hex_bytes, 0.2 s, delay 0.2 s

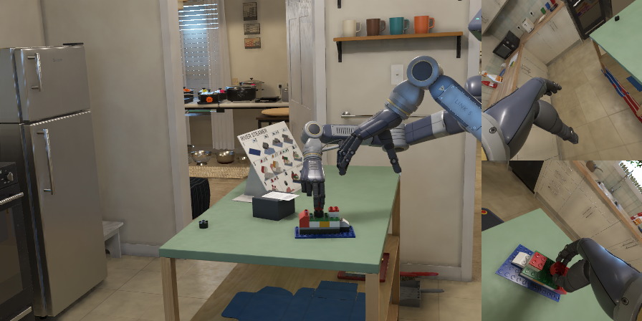R 226 521 1784, 0 100 0, -10 0 -99, 23, tips 15 27 124, 24 65 125, 6 65 125, -11 42 56, -22 41 51. L 274 290 1248, 0 100 0, 98 0 -21, 96, tips 15 12 123, 21 -106 124, 4 -106 125, -13 -107 122, -28 -104 102. Base. Camera 1426, -1 20 98, 100 5 0

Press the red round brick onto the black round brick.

7FC7FC80D800800800E92800800800800800800800800800800800800800800800800800800800800800000800800800800800800800800800800800800800800800800800800
